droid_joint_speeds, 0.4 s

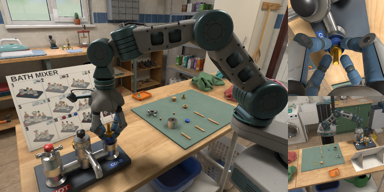R joints -25 -43 37 72 0 71 120, 385 506 128, 0 0 -100, 61 -79 0, 32, tips 0 -25 158, 25 0 158, 0 25 157, -25 0 157. Torso joints 571. Base. Camera -105 592 478, 84 -36 -41, -39 -92 2

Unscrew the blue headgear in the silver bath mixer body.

[-0.05, 0.07, -0.02, 0.03, 0.00, -0.01, 0.55, 0.81, 0.000, 0.000, 0.000, 0.000, 0.000, 0.000, 0.000, 0.000, 0.000, 0.000, 0.000, 0.000, 0.000, 0.000, 0.000, 0.000]
